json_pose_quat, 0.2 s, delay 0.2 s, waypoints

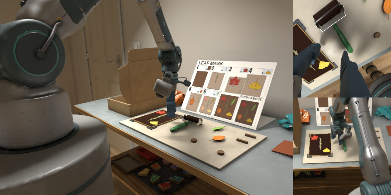R 577 -51 876, -9 -4 -99, -92 -39 10, 60. Base. Camera -199 -444 1176, 81 54 -25, 54 -84 -6
{"arm": {"position": [0.577, -0.051, 0.876], "rotation": [0.041, 0.832, -0.552, -0.028], "gripper": 0.060}, "base": [0.000, 0.000, 0.000]}

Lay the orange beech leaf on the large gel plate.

{"arm": {"position": [0.574, -0.109, 0.881], "rotation": [0.027, 0.559, -0.827, -0.043]}, "base": [0.000, 0.001, 0.000]}
